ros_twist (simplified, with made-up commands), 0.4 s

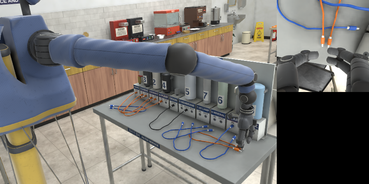R 779 -753 56, 2 1 -100, 97 24 2, 22, tips 0 -23 159, 15 21 160, -15 22 160. Camera -225 -1323 788, 52 77 -36, 81 -59 -8

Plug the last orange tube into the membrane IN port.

twist: {linear: {x: 0.013, y: -0.062, z: -0.086}, angular: {x: 0.00, y: 0.00, z: 0.01}}
gripper: {position: 0.022}
thumb: {thumb_x: 0.000, thumb_y: 0.000, thumb_z: 0.000}
index: {index_x: 0.000, index_y: 0.000, index_z: 0.000}
middle: {middle_x: 0.000, middle_y: 0.000, middle_z: 0.000}
